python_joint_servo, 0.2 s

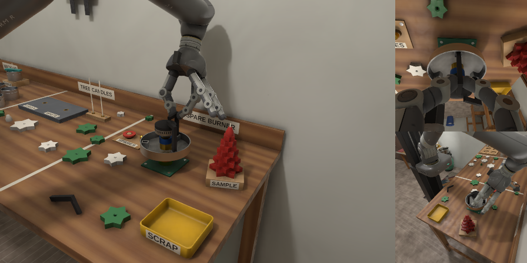R joints 17 49 23 64 -63 117 49, 637 -102 944, -42 -13 -90, 14 -99 8, 2, tips 0 -16 175, 30 121 160, 0 10 177, -30 121 160. Torso joints 686. Camera 65 -576 1239, 74 52 -43, 59 -80 5
arm.servo_j([0.304, 0.864, 0.395, 1.118, -1.102, 2.040, 0.849])
arm.gripper.move(0.002)
arm.move_thumb(0.000, -0.016, 0.175)
arm.move_index(0.030, 0.121, 0.160)
arm.move_middle(0.000, 0.010, 0.177)
arm.move_ring(-0.030, 0.121, 0.160)
torso.move(0.686)

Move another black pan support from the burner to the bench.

arm.servo_j([0.302, 0.861, 0.393, 1.114, -1.104, 2.048, 0.842])
arm.gripper.move(0.000)
arm.move_thumb(0.000, 0.006, 0.165)
arm.move_index(0.030, 0.113, 0.166)
arm.move_middle(0.000, -0.023, 0.158)
arm.move_ring(-0.030, 0.113, 0.166)
